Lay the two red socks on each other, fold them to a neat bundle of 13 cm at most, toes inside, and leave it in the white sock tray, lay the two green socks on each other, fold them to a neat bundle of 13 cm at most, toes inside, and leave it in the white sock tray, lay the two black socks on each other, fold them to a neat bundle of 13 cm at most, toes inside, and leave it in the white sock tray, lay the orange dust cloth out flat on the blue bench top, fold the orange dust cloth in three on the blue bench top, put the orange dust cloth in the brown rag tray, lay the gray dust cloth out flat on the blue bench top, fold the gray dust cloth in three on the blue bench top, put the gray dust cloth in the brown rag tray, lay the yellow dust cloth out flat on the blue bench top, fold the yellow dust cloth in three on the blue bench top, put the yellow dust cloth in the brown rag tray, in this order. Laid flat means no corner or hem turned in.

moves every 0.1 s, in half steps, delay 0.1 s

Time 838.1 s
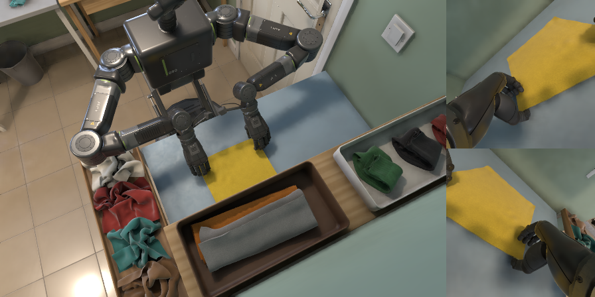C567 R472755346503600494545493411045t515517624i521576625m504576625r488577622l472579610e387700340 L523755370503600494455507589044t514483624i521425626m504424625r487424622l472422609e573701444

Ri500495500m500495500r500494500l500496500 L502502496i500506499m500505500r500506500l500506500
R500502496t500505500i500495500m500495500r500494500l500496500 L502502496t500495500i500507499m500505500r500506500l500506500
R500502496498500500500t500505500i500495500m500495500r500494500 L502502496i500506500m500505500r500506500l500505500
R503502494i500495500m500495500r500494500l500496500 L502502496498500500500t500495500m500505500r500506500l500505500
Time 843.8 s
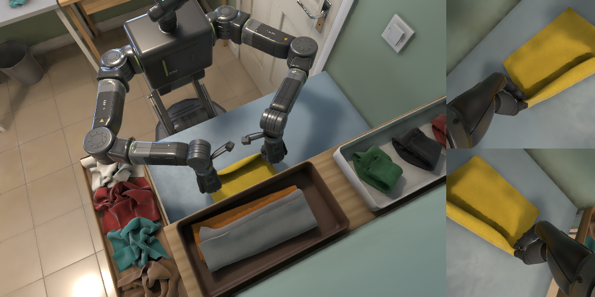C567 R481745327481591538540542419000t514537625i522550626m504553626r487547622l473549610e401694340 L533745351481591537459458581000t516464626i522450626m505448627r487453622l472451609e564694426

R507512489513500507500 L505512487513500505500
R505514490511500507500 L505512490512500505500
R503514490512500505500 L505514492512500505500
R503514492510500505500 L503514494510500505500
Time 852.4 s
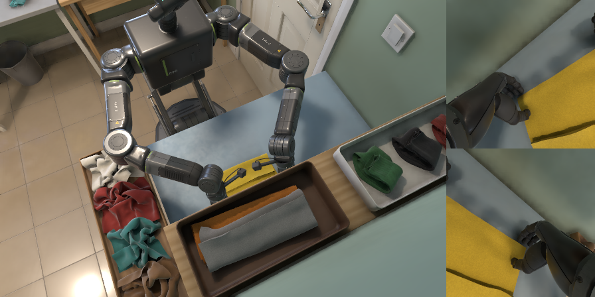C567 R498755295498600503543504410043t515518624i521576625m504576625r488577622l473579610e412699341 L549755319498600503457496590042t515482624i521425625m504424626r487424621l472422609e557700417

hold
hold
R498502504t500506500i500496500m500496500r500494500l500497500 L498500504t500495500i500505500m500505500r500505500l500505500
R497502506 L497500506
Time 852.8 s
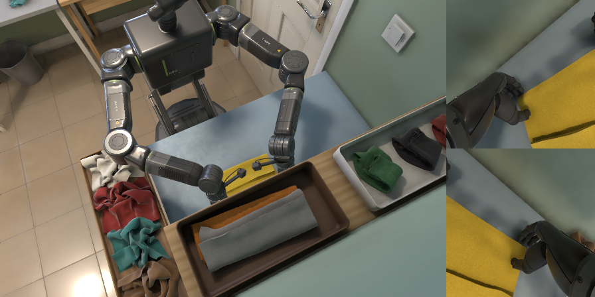C567 R498755295498600503543504410042t515518624i521576625m504575625r488576622l473578610e412699341 L549755319498600503457496590041t515482624i521425625m504425625r487425621l472423609e557700417

R495502508m500496500 L497500508i500505500m500505500r500505500l500505500
R495502508t500505500i500496500m500496500r500494500l500497500 L497500508t500496500i500505500m500505500r500505500l500505500
R495500508t501504500i500496500m500496500r500494500l500497500 L495500508t500496500i500505500m500505500r500505500l500505500
R495500508t500504500i500496500m500496500r500494500l500497500 L495500508i500505500m500505500r500505500l500505500
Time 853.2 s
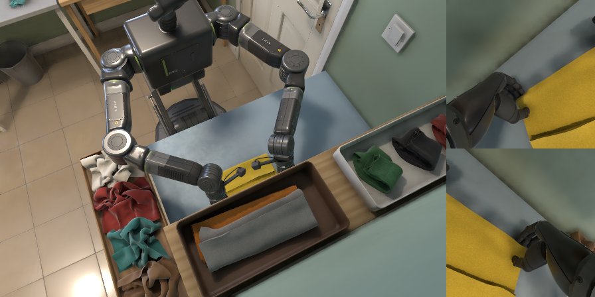C567 R497755296498600503543504410033t514523624i521571625m504570625r488569622l473575610e412699341 L548755320498600503457496590031t515477624i521431626m504431626r487431621l472429609e557700418

Rt501504500i500496500m500496500r500494500l500496500 L497500508t500496500i500506500m500505500r500505500l500505500
R495500506t500504500i500496500m500496500r500494500l500496500 L497500508t500496500i500506500m500505500r500505500l500506500
R495500508t500504500i500496500m500496500r500494500l500496500 L497500508i500506500m500505500r500505500l501506500e502494502
R495500508t500504500i500496500m500496500r500494500l500495500 L497500508t500496500i500506500m500506500r500505500l501506500
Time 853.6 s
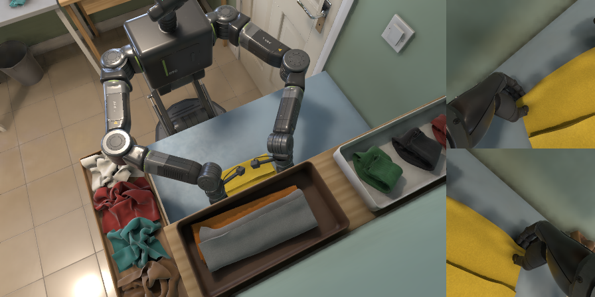C567 R497755297498600503543504410022t515528624i521566625m504565625r488560622l473569610e411699341 L548755321498600503457496590018t514472624i521439626m504438626r487438621l472437609e558700419

R495500508t500504500i500496500m500496500r500494500l500495500 L497500508i500506500m500506500r500505500l500506500
Rt500504500i500496500m500496500r500494500l500494500 L497500508t500497501i500506500m500506500r500505500l500505500
R497500506t500504500i500495500m500495500r500494499l500494500 L497500508t500496501i500507500m500506500r500505500l500505500
R497500508t500504500i500495500m500495500r500494499l500494500 L497500508t500496500i500507499m500506499r500505500l500506500
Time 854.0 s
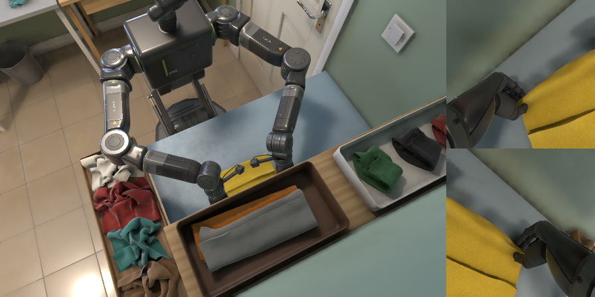C567 R496755298498600503543504410015t515532624i521562625m504561625r488554622l472564610e410699341 L547755322498600503457496590009t515468624i521444626m504444626r487443622l472443609e558699419

R495502508t500505500i500495500m500495500r500494500l500494500 L497500508t500494500i500508498m500507499r500505500l500506500
R495502508t500505500i500495500m500495500l500494500 L497500508t500493500i500508498m500507499r500505500l500506500
Rt500506500i500494500m500494500l500494500 Lt500495499r500505500
Rt500507499i500493499m500493499l500494499 Lt501486496i499509497m501505498r500505500
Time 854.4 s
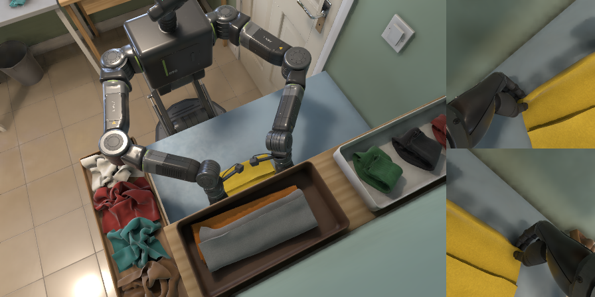C567 R496755299498600503543504410008t515535625i521558626m504557626r488548622l472556610e409699340 L547755323498600503457496590002t515466626i521448626m504449626r487449622l472450610e559699420

Rt500503499i500492499m500492499l500494499 Lt502473490i498516494m501508496
Rt499505499m500496499 Lt503465484i497520491m501510494
Rt500517495i499491497m501494497
Rt501529489i498486494m501492495 Lm501509495
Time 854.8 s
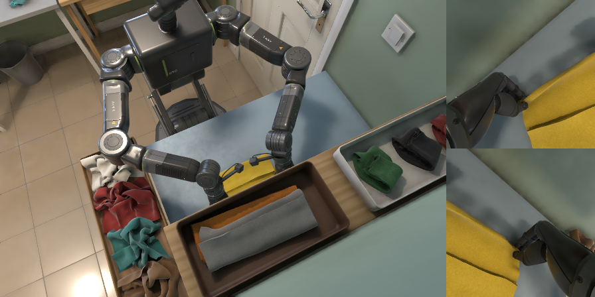C567 R496755299498600503543503410005t516534626i521554627m503554627r488547622l472549609e409699340 L547755323498600503457496590000t516465625i522450626m504452625r487453622l472451610e559699420

Rt502536483i498482491m501489494
Rt502535484i499482492
hold
hold
hold
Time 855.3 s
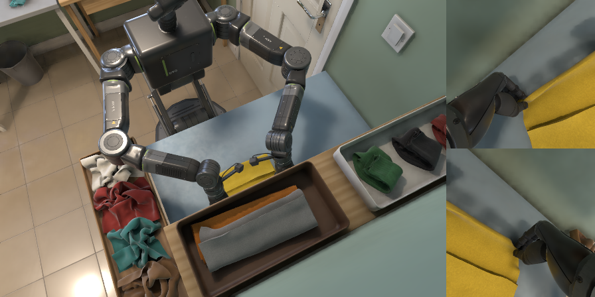C567 R496755299498600503543504410001t516537625i518554626m504552626r488547622l472549609e409699340 L547755323498600503457496590000t516464625i522450626m504452625r487453622l472451609e559699420

hold
R498500502 L500498502
R496496502 L500494504498500500500
R496492504498500498500 L497490506496500498500
R496488504496500498500 L497486506496500498500t503467485
R495484506494500497500 L497482506496500498500
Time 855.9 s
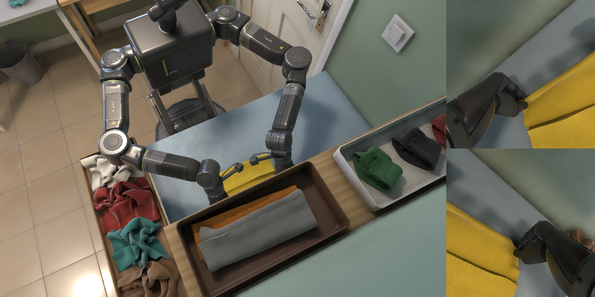C567 R496754299499600503543503410001t516538625i517555626m504552626r488547622l472549609e408698340 L547754324499600502457498590000t516464625i522450626m504452625r487453622l472451610e560698421

R495482506 L497482506496500498500
R497484506496500498500 L497484506496500498500
R498486504 L497486506496500500500
R498490504 L500488504496500500500
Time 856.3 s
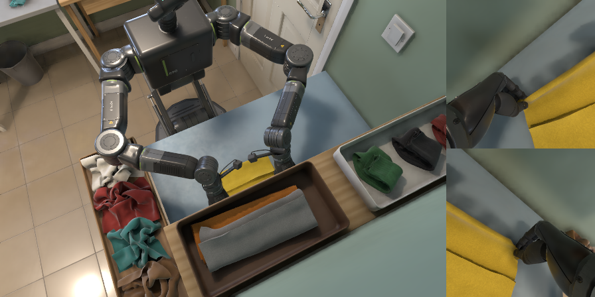C567 R495751300500600500544500410001t516538625i517555626m504552626r488547622l472549609e406697340 L546751324500600500457500590000t516464625i522450626m504452625r487453622l472451609e561697422

R498490504498500500500 L500492504
hold
L498496502
hold
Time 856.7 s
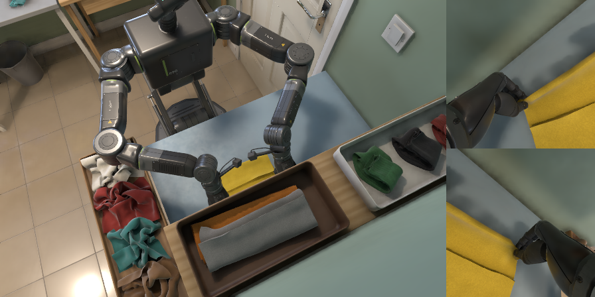C567 R495750300500600499544499410001t516538625i517555626m504552626r488547622l472549609e406697340 L546750324500600498457502590000t516464625i522450626m504452625r487453622l472451609e562697423

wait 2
R498492504496500498500 L498492504498500498500
R495486508494500497500 L497486508494500497500
R493478511492500497500 L495478513492500497500
R492476517490500495500e486484499 L492476517490500495500
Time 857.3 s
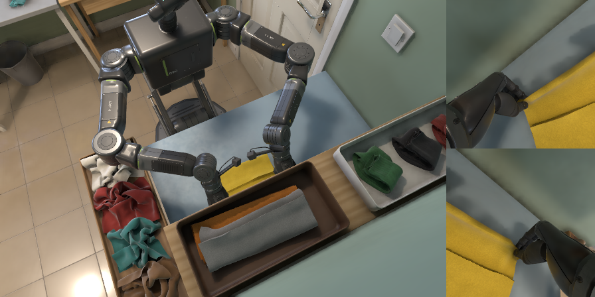C567 R495749301502600497544496410001t516538625i517555626m504552626r488547622l472549609e405696340 L546749325501600497457503590000t516464625i522450626m504452625r487453622l472451609e562697423

R492478519490502495500 L492476517490500495500
R490482519490500495500 L490482519490500495500
R490482521490500495500 L489482523490500495500e512492519
R487484525490500495500 L487486525490500495500e514492524
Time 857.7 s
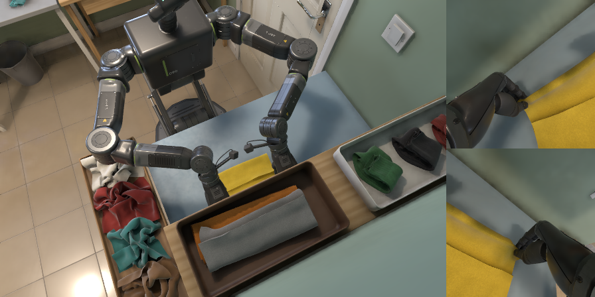C567 R494745304505599490543489410001t516538625i517555626m504552626r488547622l472549609e401693340 L545745328504599490457511590000t516464625i523450626m504452625r487453622l472451609e565695427

R487486527490500495500 L487488527490500495500e514496524
R485492527490500497500 L487492527490500495500e512502519
R485498525490500497500 L487498527490500495500e512504519
R487502525490500497500m501491495 L489502525490500495500
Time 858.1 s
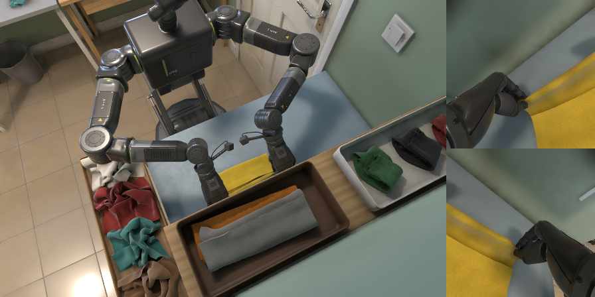C567 R491743309508598483543481412001t516538625i517555626m504552626r488547622l472549609e397693340 L542743333508598483457519588000t516464625i523450626m504452625r487453622l472451609e568695432

R487506525490500495500 L489504525490500497500
R487508525492500495500 L489506525492500497500
R489510523492500495500 L487510523492500495500
R490510519492500497500i502479491m501490495 L490510521492500495500
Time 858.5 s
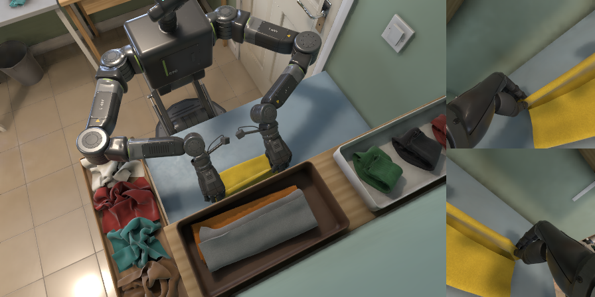C567 R489744313511597477542475413000t516539625i517556627m504553626r488547622l472549609e394694340 L540744337511597477458525587000t516464625i523450626m504452625r487453622l472451609e569696435

R490510517494500497500 L490512517492500497500
R490510517494500497500 L490510517494500497500
R492510515494500497500 L492512515494500497500
R494512515494500497500 L493510513
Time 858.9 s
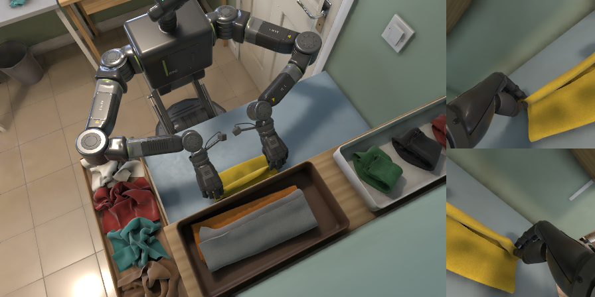C567 R487747316513595472542469414000t518539625i521555627m504552626r488547622l472549609e392697340 L538747340513595472459531586000t516464625i523450626m504452625r487453622l472451609e571699438

R495512512 L495510512496500498500
R495512512496500498500 L495510510496502498500
R495508508 L495510508
R497504506 L495506506498500500500
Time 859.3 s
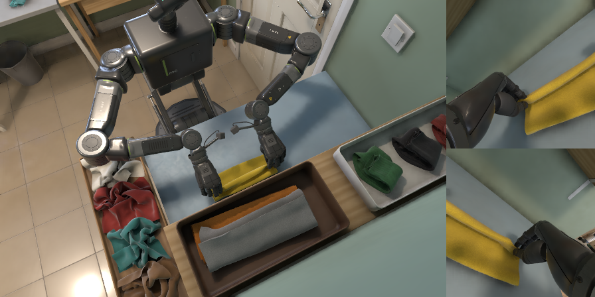C567 R487749318515594470541467415000t518539625i522555627m504552626r488547622l472549609e392698340 L538749342515594470459533585000t516464625i523450626m504452625r487453622l472451609e571701439

hold
R498500502
hold
hold
hold
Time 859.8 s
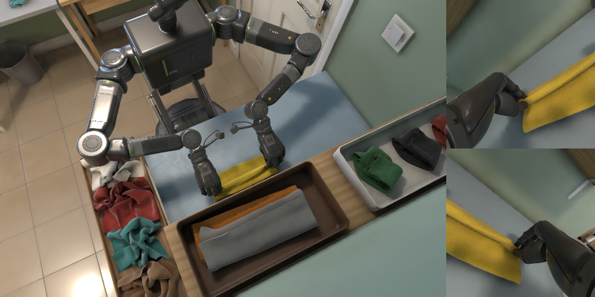C567 R486750318515594470541466415000t518539625i522555627m504552626r488547622l472549609e392699340 L537750342515594469459534585000t516464625i523450626m504452625r487453622l472451609e571702439

hold
hold
hold
L500498500
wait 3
L498498504
R498500504 L495500506
R497502508 L495500508
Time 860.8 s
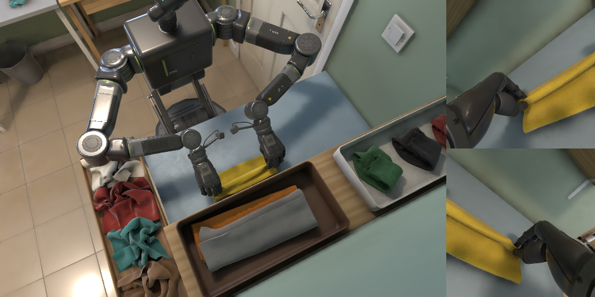C567 R486750318515594470541466415000t518539625i522555627m504552626r488547622l472549609e392699340 L538750342515594469459534585000t516464625i523450626m504452625r487453622l472451609e571702439

R495504508 L497502508
R495502508 L497502508
R495502506 L497502508
R497502506 L497500506
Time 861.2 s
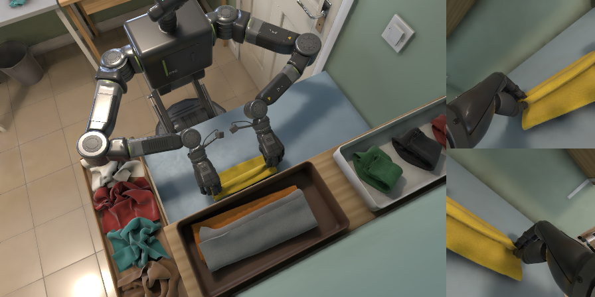C567 R486751319515594469541466415000t518539625i522555627m504552626r488547622l472549609e392699340 L537751344515594469459534585000t516464625i523450626m504452625r487453622l472451609e571702439

L497500506
hold
hold
hold
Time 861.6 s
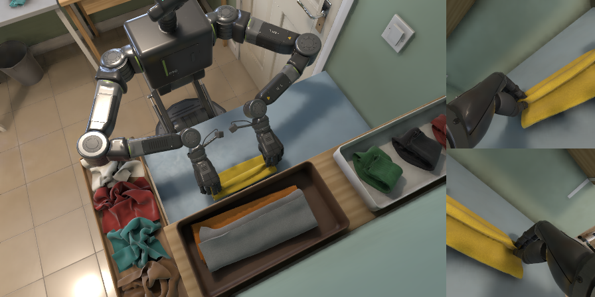C567 R486751320515594470541466415000t518539625i522555627m504552626r488547622l472549609e392700340 L537751344515594469459534585000t516464625i523450626m504452625r487453622l472451609e571703440

R498498504t500528487i498482493m501493496r500502500l500502501 Lt502471487i497516493m501506497r500498500l500498500
Rt499512494i499494496m500502498r500507500l499509501 L498496504t500487494i498502498m500495499r500490501l499493500e500494500
R497496506t497492499i500507499m500509499r499517500l499519501 L497496506t499506499i499487500m500487500r498478502l499483501e500492500
R495496506t497485500i500509498m500515500r500520500l501520500 L495496506t500513500i501483500m500483501r499480500l500480500
R495496508t497483500i500514499m501514500 L497496508t500515501i500483499m501486500r501486500l501487500
